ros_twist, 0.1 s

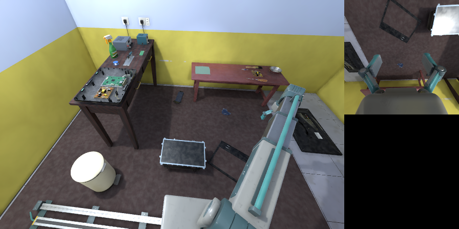R 661 -409 780, 0 0 -100, 0 100 0, 96. Base. Head 6 49. Camera 33 178 1475, 66 7 -75, 10 -100 0

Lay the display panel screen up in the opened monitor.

twist: {linear: {x: 0.000, y: 0.000, z: -0.089}, angular: {x: 0.00, y: 0.00, z: 0.00}}
gripper: {position: 0.096}
cmd_vel: {linear: {x: 0.000, y: 0.000}, angular: {z: 0.00}}
head: {pan: 0.00, tilt: 0.00}
